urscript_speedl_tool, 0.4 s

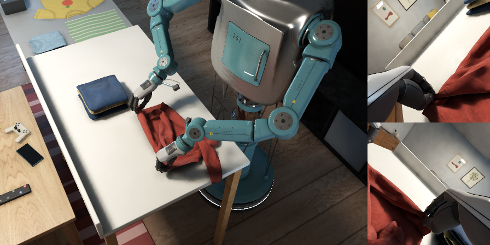R -158 1129 1024, -24 96 -16, -79 -29 -55, 0, tips 16 42 123, 21 57 125, 5 55 124. L -31 1145 755, 0 100 1, 94 0 35, 0, tips 13 -48 121, 21 -55 125, 5 -57 125. Base. Camera 1171, 2 76 65, 100 -3 0

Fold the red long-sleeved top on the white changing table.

speedl(in_tool([0.001, -0.043, 0.016, -0.18, -0.02, 0.05]), a=5) # right
rq_move(255) # right
set_thumb([0.000, 0.000, 0.000]) # right
set_index([0.000, 0.000, 0.000]) # right
set_middle([0.000, 0.000, 0.000]) # right
speedl(in_tool([0.000, 0.000, 0.000, 0.00, 0.00, 0.00]), a=5) # left
rq_move(255) # left
set_thumb([0.000, 0.000, 0.000]) # left
set_index([0.000, 0.000, 0.000]) # left
set_middle([0.000, 0.000, 0.000]) # left
set_base([0.000, 0.000, 0.000])
